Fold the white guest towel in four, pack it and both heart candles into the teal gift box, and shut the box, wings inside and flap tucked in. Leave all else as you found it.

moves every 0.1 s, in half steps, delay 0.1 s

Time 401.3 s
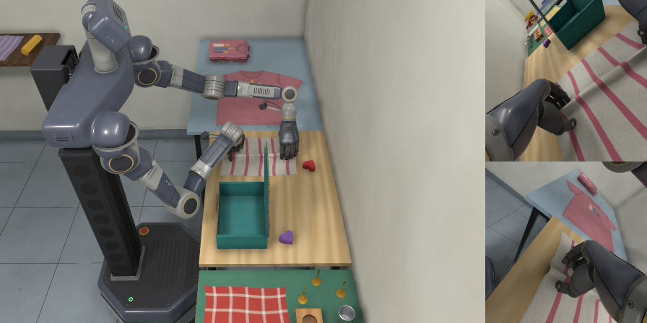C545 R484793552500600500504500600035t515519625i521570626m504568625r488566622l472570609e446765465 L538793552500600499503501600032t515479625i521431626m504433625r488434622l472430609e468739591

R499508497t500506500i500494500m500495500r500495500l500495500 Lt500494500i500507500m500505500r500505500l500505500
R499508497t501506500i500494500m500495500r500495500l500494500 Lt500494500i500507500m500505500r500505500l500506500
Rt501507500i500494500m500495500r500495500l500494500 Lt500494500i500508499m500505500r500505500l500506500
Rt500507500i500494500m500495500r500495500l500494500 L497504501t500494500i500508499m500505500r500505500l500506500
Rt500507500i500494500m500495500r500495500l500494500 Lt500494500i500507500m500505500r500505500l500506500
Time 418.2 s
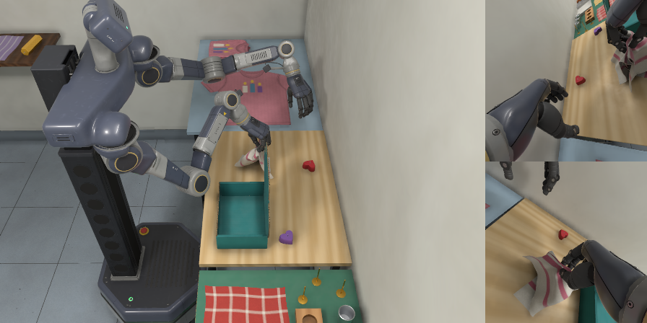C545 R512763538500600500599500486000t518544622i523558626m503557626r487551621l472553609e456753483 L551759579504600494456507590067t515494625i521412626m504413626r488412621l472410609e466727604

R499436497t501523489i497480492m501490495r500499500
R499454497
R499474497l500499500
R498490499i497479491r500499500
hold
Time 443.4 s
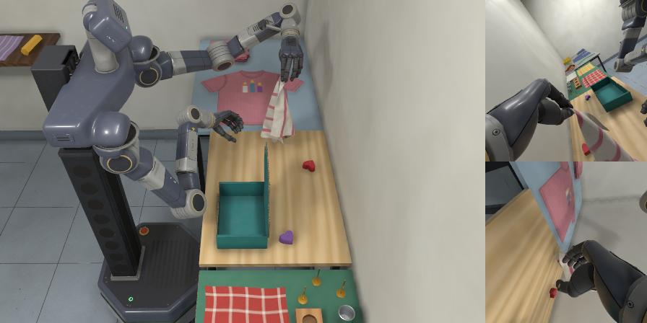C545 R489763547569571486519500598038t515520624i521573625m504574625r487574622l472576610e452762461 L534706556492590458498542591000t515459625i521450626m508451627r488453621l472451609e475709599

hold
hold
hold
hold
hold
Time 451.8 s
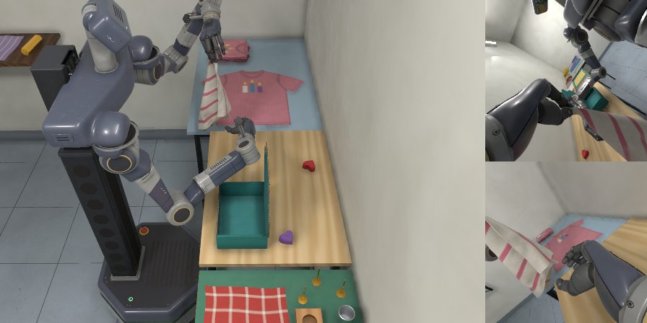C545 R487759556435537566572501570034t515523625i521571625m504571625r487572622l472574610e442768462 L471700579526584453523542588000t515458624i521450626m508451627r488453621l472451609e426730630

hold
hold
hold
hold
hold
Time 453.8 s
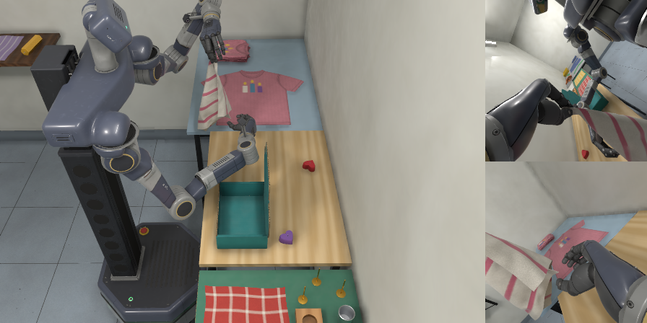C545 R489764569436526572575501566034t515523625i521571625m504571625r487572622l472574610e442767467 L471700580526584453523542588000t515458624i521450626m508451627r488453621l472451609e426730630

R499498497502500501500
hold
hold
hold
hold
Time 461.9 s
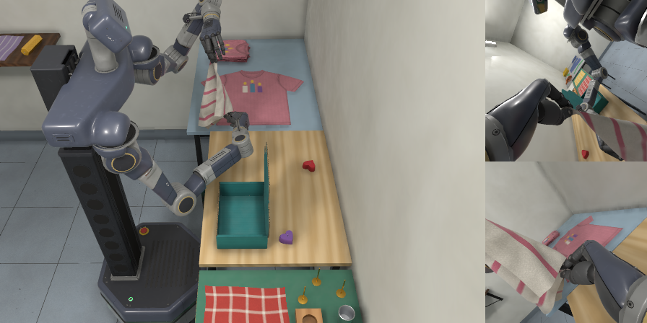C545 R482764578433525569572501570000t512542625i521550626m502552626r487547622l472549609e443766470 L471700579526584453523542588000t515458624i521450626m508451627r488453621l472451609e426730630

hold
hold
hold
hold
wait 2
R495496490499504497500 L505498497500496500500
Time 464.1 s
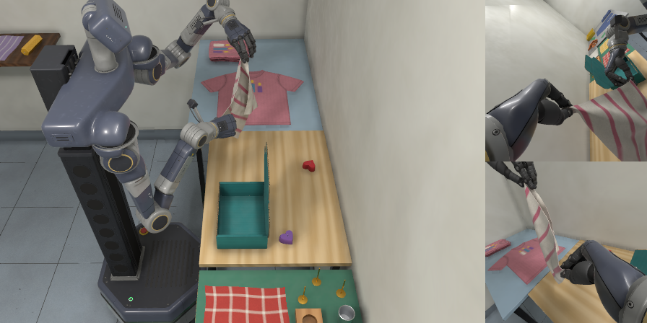C545 R479742540494569572595482525000t512542625i521550626m502552626r487547622l472549609e424773459 L502700578542586471475542587000t515458624i521449626m508451627r488453621l472451609e429724631

R509468459479520485500 L537512489498482506500e509496499
R514472462479520487500 L540522487498484508500
R518478468478518491500 L543532484498486512500
R522484471477518493500 L543538482498486514500
R525486472475518494500 L544542480498486514500
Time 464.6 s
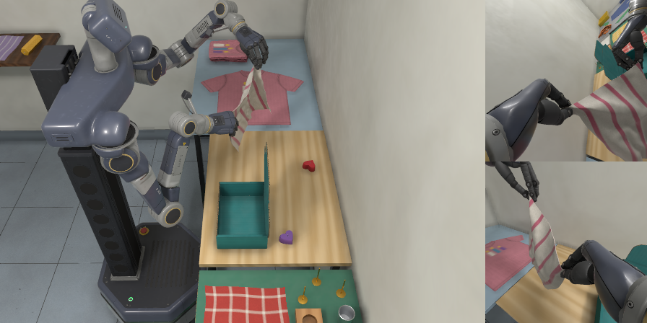C545 R485736529514582556596475512000t512543625i521550626m502552626r487547622l472549609e435770463 L513707575537589475458540581000t516458624i521449626m508451627r488453621l472451609e434724630

R525486472475518494500 L544544480496486513500
R523484474476520495500 L544542480496488513500e524500491
R523486474476520495500 L544542480498488514500
R525486474475518494500 L545542483498486514500
R525486472475518494500 L546542481498486514500
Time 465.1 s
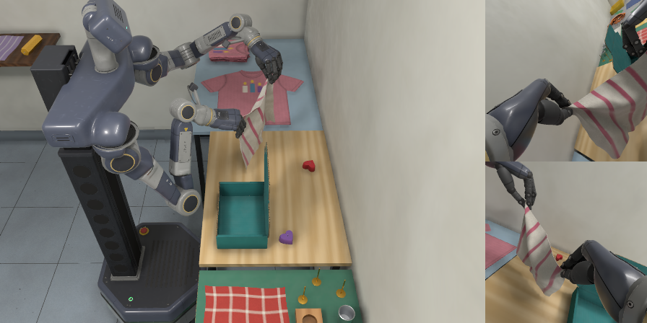C545 R493733521527591532596472501000t512543625i521550626m502552626r487547622l472549609e449763469 L526720570527593476443536574000t516458624i521449626m508451627r488453621l472451609e441725627

R523486474477518493500e540472506 L542540480498488514500
R522486476479518493500e534476504 L539536483496488511500
R517490480485514495500e522482505 L529528488498490508500
R507494490490508497500 L518516491498494506500
R502496494494504498500 L506506494
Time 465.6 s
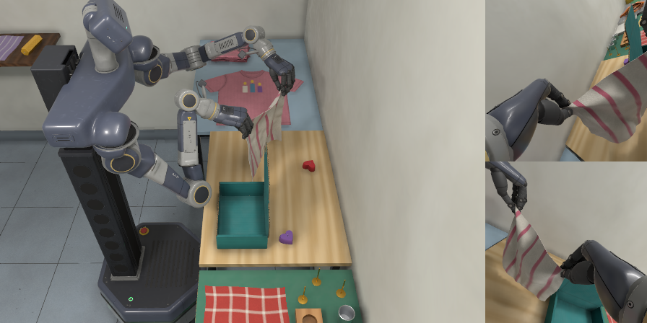C545 R499730515534593512594467493000t512543625i521550626m502552626r487547622l472549609e456758471 L536729567520595476433531567000t516458624i521449626m508451627r488453621l472451609e447725623

hold
hold
L496498499
hold
hold
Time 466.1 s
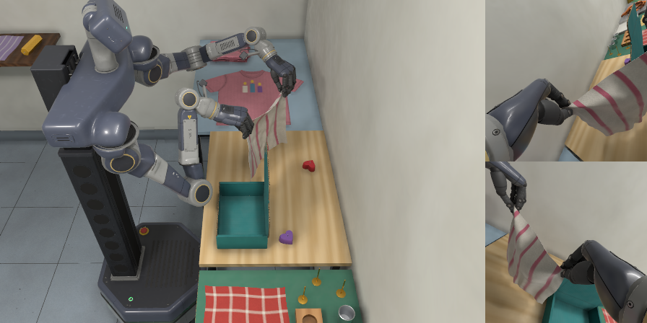C545 R499730515534593511594466492000t512543625i521550626m502552626r487547622l472549609e456757471 L536729567520595476433531567000t516458624i521449626m508451627r488453621l472451609e447725623

hold
hold
hold
hold
hold
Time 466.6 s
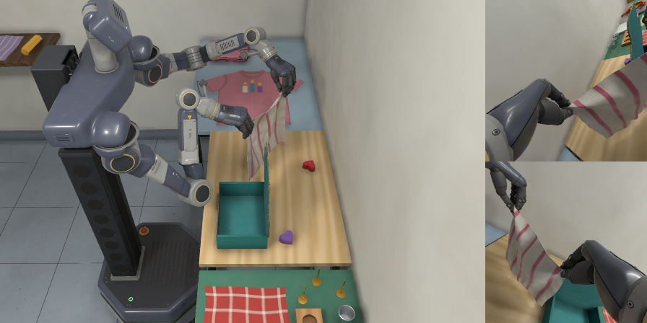C545 R499730515534593511594466492000t512543625i521550626m502552626r487547622l472549609e456757471 L536729567520595476433531567000t516458624i521449626m508451627r488453621l472451609e447725623

hold
hold
hold
hold
hold
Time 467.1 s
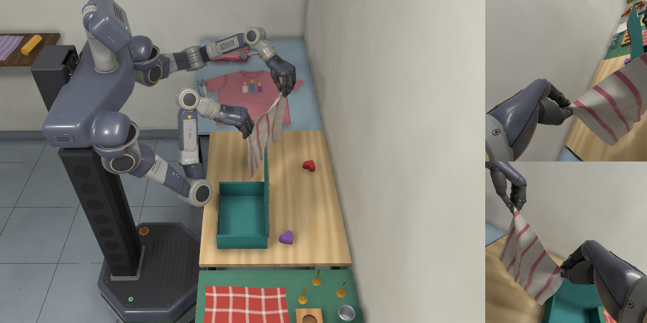C545 R499730515534593511594466492000t512543625i521550626m502552626r487547622l472549609e456757471 L536729567520595476433531567000t516458624i521449626m508451627r488453621l472451609e447725623

hold
hold
hold
hold
hold
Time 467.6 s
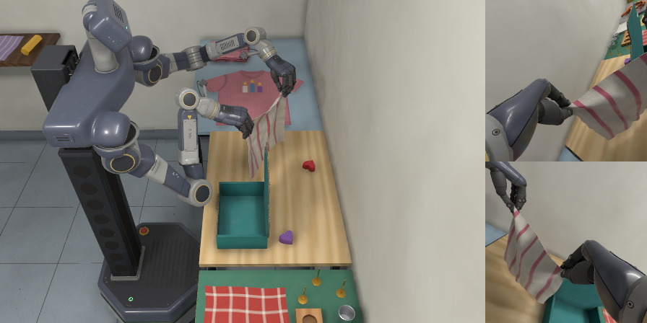C545 R499730515534593511594466492000t512543625i521550626m502552626r487547622l472549609e456757471 L536729567520595476433531567000t516458624i521449626m508451627r488453621l472451609e447725623

hold
hold
hold
hold
hold
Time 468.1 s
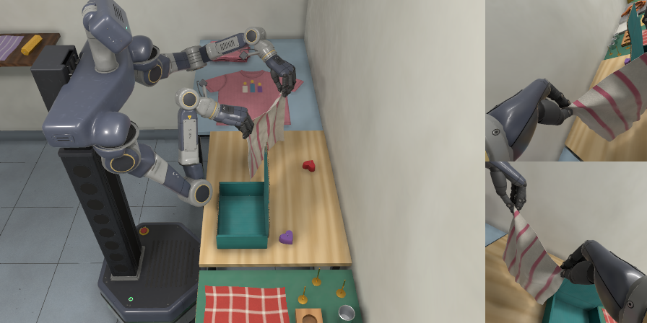C545 R499730515534593511594466492000t512543625i521550626m502552626r487547622l472549609e456757471 L536729567520595476433531567000t516458624i521449626m508451627r488453621l472451609e447725623

hold
L496500499
R493506502 L491506501
R485516508 L486514506
R474528515497502501500 L476526516499500497500
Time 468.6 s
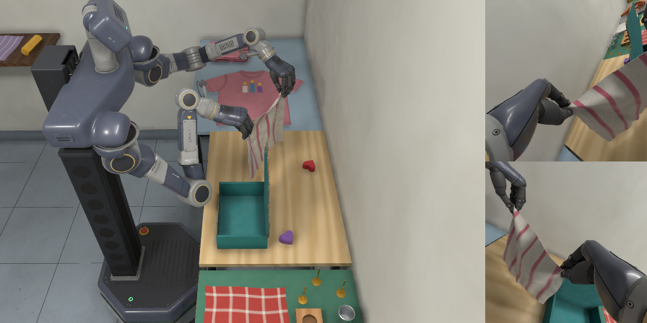C545 R498732516534593511594466493000t512543625i521550626m502552626r487547622l472549609e455758471 L535731568520595476433531567000t516458624i521449626m508451627r488453621l472451609e445727623

R466536521496502501500 L466536521497500497500e456534505
R463544526 L461542525
R458548529497500501500e459526504 L458546529
R456550528e453526508 L456550528
R456550528499502504500e456522505 L456550528501500503500
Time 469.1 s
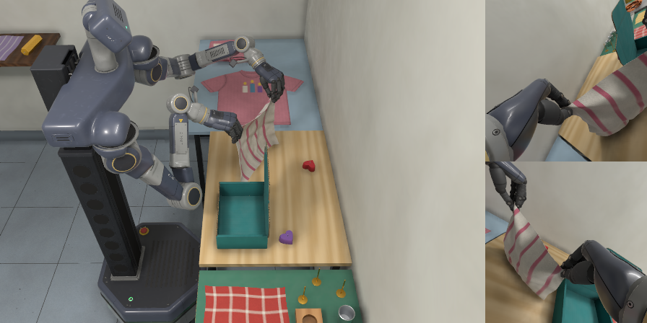C545 R487744524533594508594467493000t512543625i521550626m502552626r487547622l472549609e445765472 L525743575521594474433533566000t516458624i521449626m508451627r488453621l472451609e431738624

R455550530 L455550530503500503500
R455550530501500504500 L455550530
R456550528 L456550528503500503500
R458548527501500504500 L458546527505500504500
R460546527500500506500 L458546527505502506500e458516493
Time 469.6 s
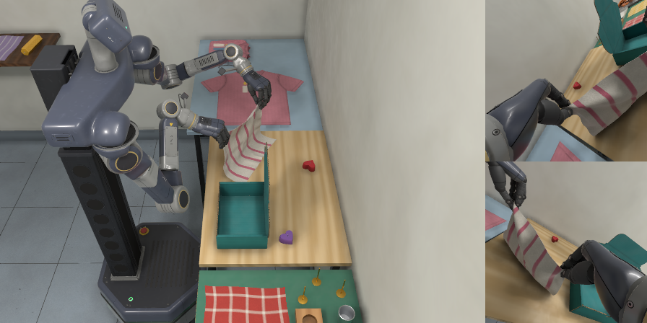C545 R477757531531595508595470492000t512543625i521550626m502552626r487547622l472549609e437768471 L514756583519595476432530567000t516458624i521449626m508451627r488453621l472451609e420746621

R460544527500500506500 L460544527505500506500e461512492
R461542525502500507500 L463542526505500506500e464514489
R466540523502500507500 L464538520505500504500e468514488
R474530515 L474528517503500503500
R482518509 L482518509
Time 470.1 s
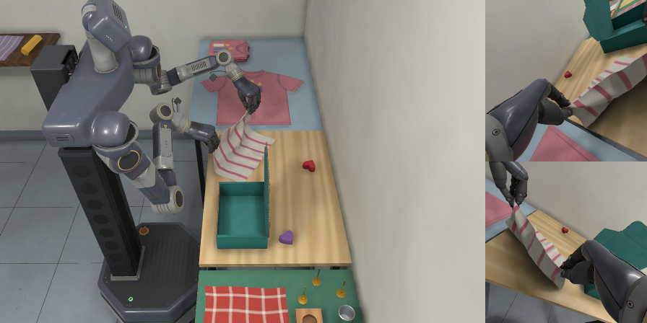C545 R466769539525596508597476492000t512543625i521550626m502552626r487547622l472549609e432770472 L503769590515597480431525568000t515458624i521449626m508451627r488453621l472451609e408751617

R491508503 L491508503501500503500
R496502501
R498498499499500502500
R499498497
L498498499
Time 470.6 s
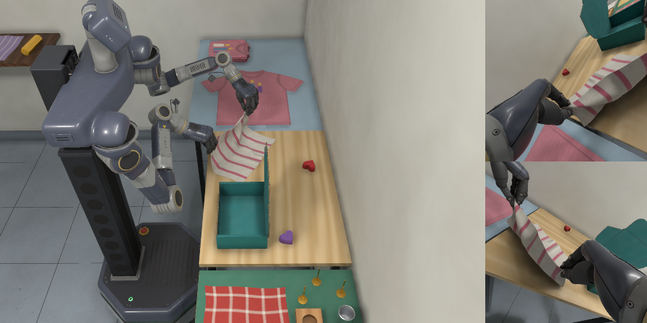C545 R465771540524597508597477492000t512543625i521550626m502552626r487547622l472549609e432770472 L502770591514597481431524568000t515458624i521449626m508451627r488453621l472451609e407751617

hold
hold
L498498499
hold
L498498499
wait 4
R507498492 L502498494
R517498484501500503500 L507498490502500501500
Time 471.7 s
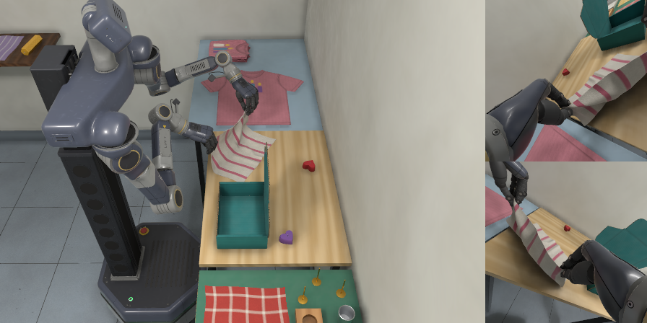C545 R466771539524597508597477492000t512543625i521550626m502552626r487547622l472549609e432770472 L502770591514597481431524568000t515458624i521449626m508451627r488453621l472451609e407751617

R532500472502500507500 L516498482505500504500
R543504463501500509500 L525500474506500506500
R549508459501500509500 L535506467508500507500
R553512458501500511500 L540512464508500507500
R552522460501500511500 L542520465510500509500
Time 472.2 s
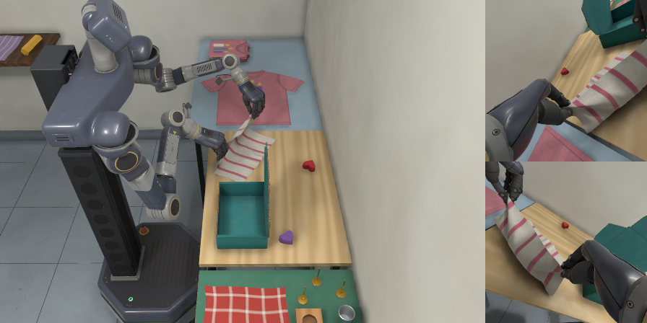C545 R478772530515598509599485492000t512543625i521550626m502552626r487547622l472549609e429772465 L511772585509599487430516570000t516458624i521449626m508451627r488453621l472451609e417748620

R547528462501500511500 L542528465510500509500
R542534465500500513500 L540534466510500507500e552484500
R539538470502500513500 L536538471510500507500
R533538475502500513500 L531538476510500507500
R528536477501500511500 L526534477508500507500
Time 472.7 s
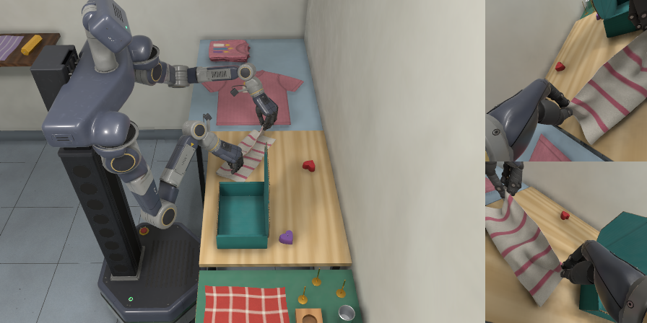C545 R488781522504599510600497492000t512543625i521550626m502552626r487547622l472549609e426773461 L521780578500600495429504571000t515458624i521449626m508451627r488453621l472451609e429744620

R522532482501500511500 L521532481508500507500
R520530483501500509500 L518528483506498506500
R514522488500500506500 L514520488505498504500
R507514492501500504500 L507512492503500503500
R504504495 L502506494
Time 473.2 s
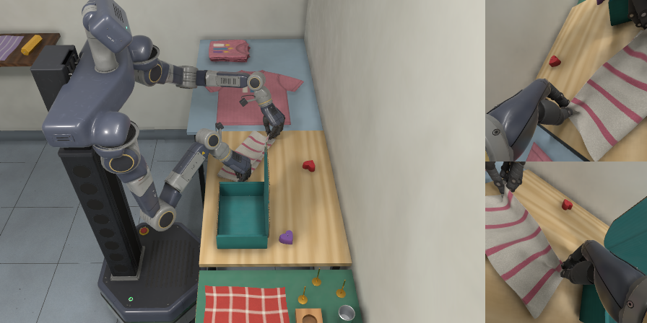C545 R494790518495599511600506492000t512543625i521550626m502553626r487547622l472549609e426773460 L526789574494600501429495570000t515458624i521449626m508451627r488453621l472451609e439743616

L499500497
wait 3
Rt506532485i498482492m503489495 Lt504471486i498519492r500499500l500499500
Rt505518492i500496498m502499497r499509501l497508502 Lt502486494i500504499m496500498r499491502l498491502
Rt503488500i500517502m501518500r498523502l497521503 Lt500512500i501483501m496483500r498473503l498476503
Rt502471500i500531500m501526499r498537501l500534501 Lt499533500i500466500m497464499r498466501l500469502
Rt503463500i499531498m501530499r501526500l502527499 Lt500537501i499465498r500470499l501473499
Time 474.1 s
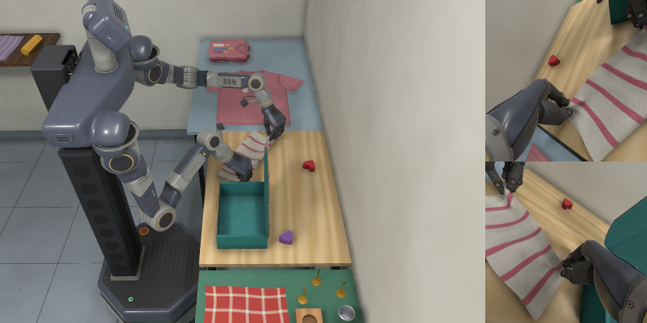C545 R494790518495599511600506492003t514542624i522558627m503561626r486562624l469562612e426773460 L526789573494600501429495570003t515460623i522442627m505442627r486437624l469436612e439743616

Ri499520498m501519499r502512498l502516498 Lt500528500i499478498m500482498r502483498l501485498
Rt500487499i499509499r502506498l502508498 Lt500511500i499491499m500491499r502491498l503493498
Rm500502500 Lt500503500i500499500l502494498
Ll501494498
Lm500499500
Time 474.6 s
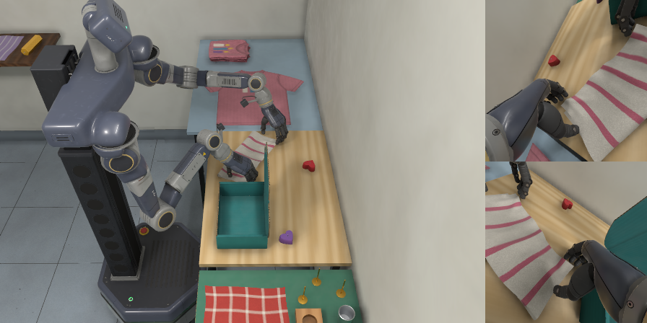C545 R494790518495599511600506492063t515508624i521585625m504586625r487585622l472587610e426773460 L526789573494600501429495570067t515494625i521413625m504413626r487412622l474415610e439743616

hold
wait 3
R498496499 L499496497
R500486500 L501486498
R502474501 L501472496
R504460501500498500500 L504460495
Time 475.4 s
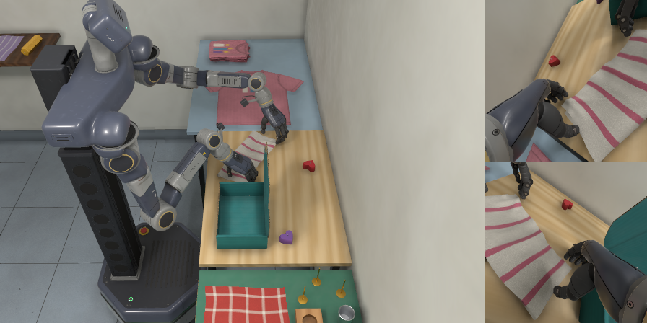C545 R495788518495599511600506492063t515508624i521585625m504586625r487586622l472588610e428772460 L526787573494600501429495570067t515494625i521413625m504412626r488412621l473413610e440742616

R505454506500494500500 L508452496501502498500e518474510
R506460514498486499500 L511454499501504498500
R505474523499478497500 L514462502498506499500
R506486529499470497500 L517470505497508497500
R504492533499466497500 L517474505497510497500
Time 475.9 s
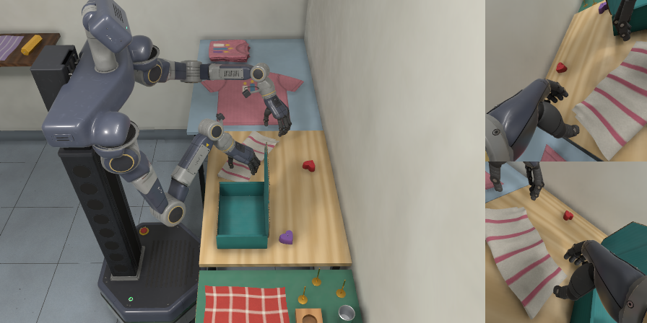C545 R496779523495599509600505505063t515508624i521585625m504586625r487586622l472588610e435770463 L530776574495600501432496573067t515494625i521413625m504412626r488412621l473413610e445736618

R504494535499464496500 L517476505499510497500
R504496535499464496500 L519476506499510497500
R504496535499464496500 L519474506497510495500
R504496535499464497500 L518474508497510495500
R504494535499464497500 L518476508497510497500
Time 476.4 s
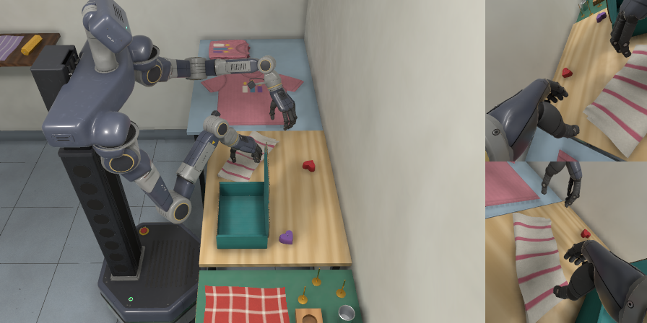C545 R498778532495600506592502539063t515508624i521585625m504586625r487586622l472588610e441768464 L536770576498600498439500579067t515494625i521413625m504412626r488412621l473413610e450732617

R503496532499464496500e529488501 L519476506499510497500
R503496532499466496500e529486501 L519476506499510496500
R504494533499466496500 L517476505497510497500
R504494535499464496500 L517474505497510497500
R504496535499464497500 L517476505499510497500
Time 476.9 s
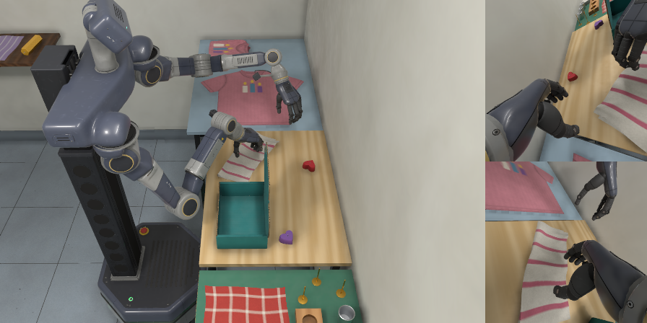C545 R500777542497600502574501567063t515508624i521585625m504586625r487586622l472588610e448764466 L541763578501600496447504585067t515494625i521413625m504412626r488412621l473413610e456728615

R503496532499466497500 L519476506499510496500
R501496530499470497500 L517478505497508497500
R502496521499476497500 L511484504499506497500
R500496513501484498500 L506488502501504498500
R498498506
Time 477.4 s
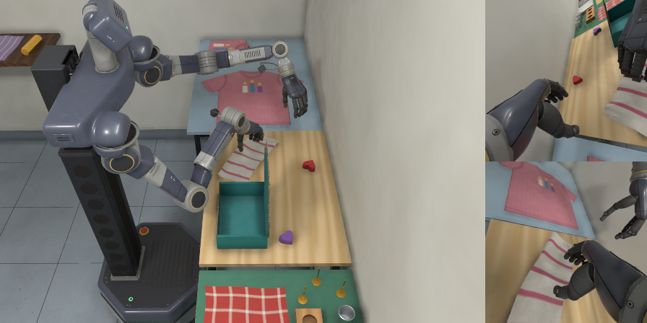C545 R501776550499600500554501584063t515508624i521585625m504586625r487586622l472588610e453760468 L546759580503600494453507588067t515494625i521413625m504412626r488412621l473413610e460724613

hold
R499498497 L496498499500500500500
hold
hold
hold
R496516499500498500500
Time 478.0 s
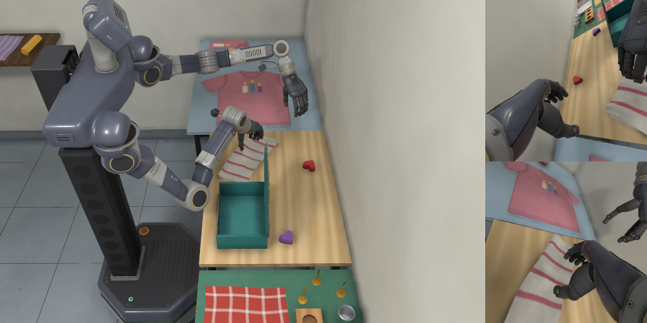C545 R501776551499600500551500586063t515508624i521585625m504586625r487586622l472588610e454760468 L546758580503600494454507589067t515494625i521413625m504412626r488412621l473413610e461723613

R496536499
R496546499500498500500
R496548499501498498500
R496542499
R499534497
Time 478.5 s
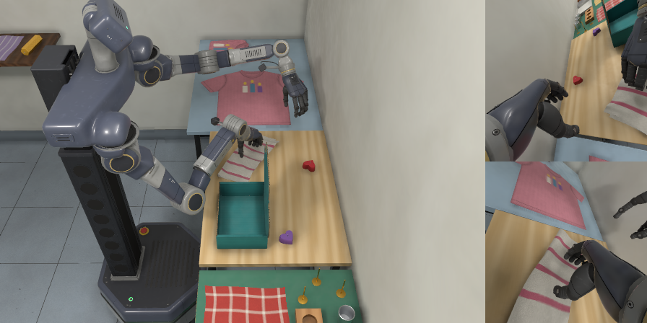C545 R500787551499600500549500587063t515508624i521585625m504586625r487586622l472588610e449763467 L546758580503600494454507589067t515494625i521413625m504412626r488412621l473413610e461723613

R499524497
R499516497
R499508497
hold
hold
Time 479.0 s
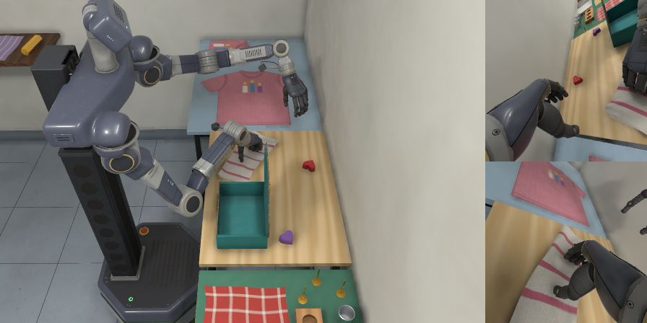C545 R501792551500600500550500587063t515508624i521585625m504586625r487586622l472588610e448764466 L546758580503600494454507589067t515494625i521413625m504412626r488412621l473413610e461723613

hold
R498502499
R498504499
R497506497
R497506497
R499508497
R499510497
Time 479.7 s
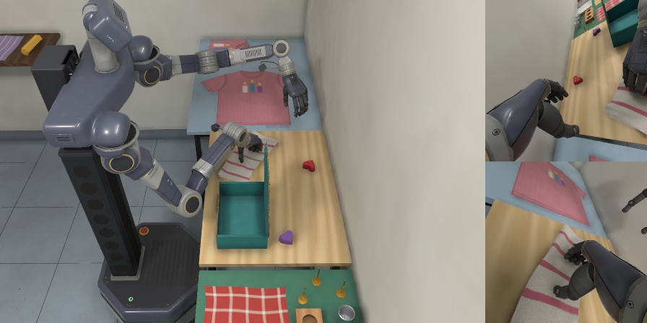C545 R501793551500600500550500587063t515508624i521585625m504586625r487586622l472588610e447764466 L546758580503600494454507589067t515494625i521413625m504412626r488412621l473413610e461723613

Rt500501500
hold
Rm501500501 L501500498
Ri501500500
Rt500506500i500496500m500496501r500496500l500497500
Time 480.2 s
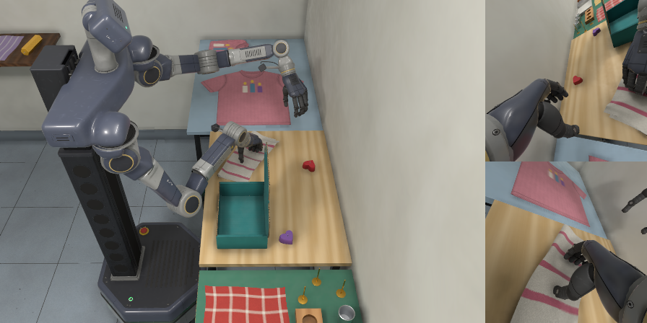C545 R501793551500600501549499587063t515507624i521585625m504585625r487586622l472588610e448764466 L546758580503600494454507589067t515494625i521413625m504412626r488412621l473413610e461723613

R497508497i500495500m500495500r500495500l500496500
Ri500495500r500495500
Rt500506500i500495500m500495500r500495500l500497500
Ri500495500m500495500r500495500l500497500
Ri500495500r500495500l500497500
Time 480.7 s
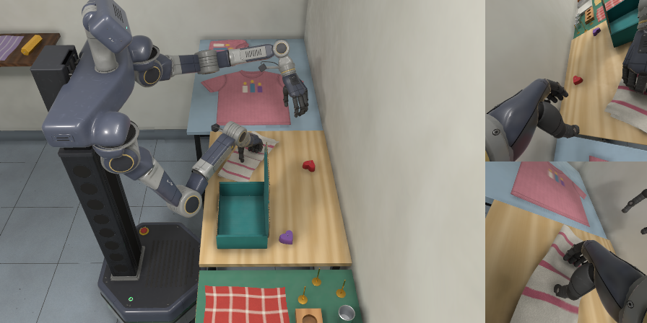C545 R501793551500600500549499587054t515511624i521580625m504580625r487579622l472583610e448764466 L546758580503600494454507589067t515494625i521413625m504412626r488412621l473413610e461723613

Rt500505500i500495500m500496500r500495500l500497500
Rt500505500i500495500m500496500r500495500l500497500
Rt500505500i500495500m500496500r500495500l500497500
Rt500505500i500495500m500496500r500495500l500497500
Rt500505500i500495500m500496500r500495500l500497500
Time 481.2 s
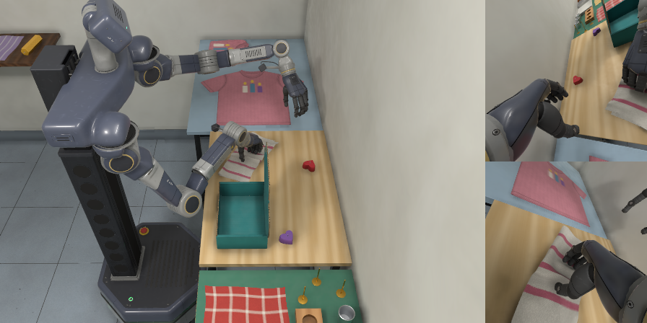C545 R501793551500600500550500587045t515515624i521574625m504575625r488571622l472578610e448764466 L546758580503600494454507589067t515494625i521413625m504412626r488412621l473413610e461723613

Rt500505500i500495500m500496500r500494500l500497500
Rt500505500i500495500m500496500r500494500l500496500
R497510497t500505500i500495500m500496500r500494500l500496500
Rt500505500i500494500m500496501r500494500l500496500
R497508497t500505500i500494500m500496501r500494500l500496500
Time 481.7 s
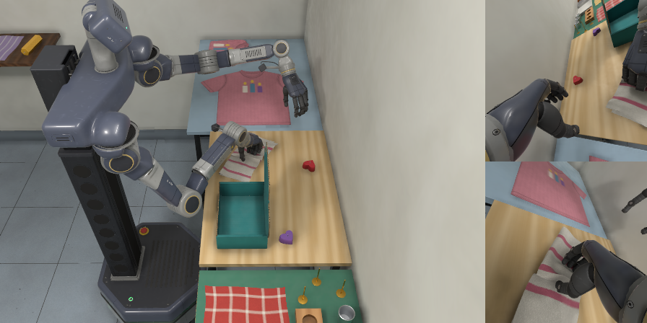C545 R501793551500600501550500587036t515518624i521569626m504569625r488564622l472573610e448764466 L546758580503600494454507589067t515494625i521413625m504412626r488412621l473413610e461723613

Rt500506500i500494500m500496500r500494500l500495500
Rt500506500i500494500m500495500r500494500l500495500
Rt500506500i500494500m500495500r500494500l500494500
Rt501506500i500493500m500495500r500494499l500494500
Rt501507500i500493500m500495500r500494499l500494500
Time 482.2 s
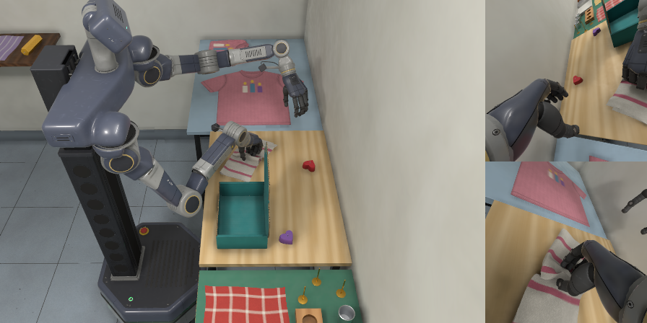C545 R501793551500600501550500587024t514523625i521561626m504562625r487555622l472566610e448764466 L546758580503600494454507589067t515494625i521413625m504412626r488412621l473413610e461723613

Rt501507500i500493499m500495500r500494500l501494500
Rt500508500i500492499m500495500l501494500
Rt500508500i500493499m500495500r500497500l500494500
Rt500503499i500494499m500495500l500494499
Ri500495499m500495500l500494499
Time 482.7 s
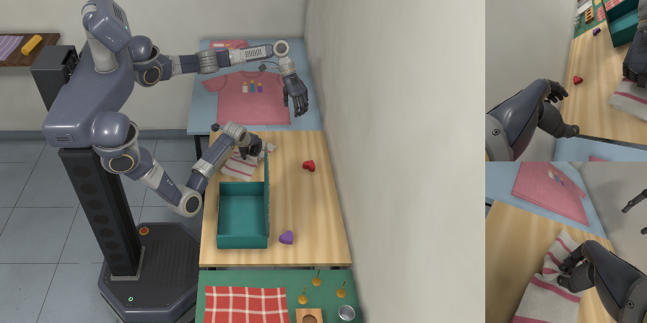C545 R501792551500600500550500587008t515529625i521551626m504554625r487547622l472555610e448764466 L546758580503600494454507589067t515494625i521413625m504412626r488412621l473413610e461723613

Rm500495500l500494500
Rm500495500
Rt501511498i499497499m500499499
Rt502523493i499491496m500497497
Rt504534488i498486493m500495496
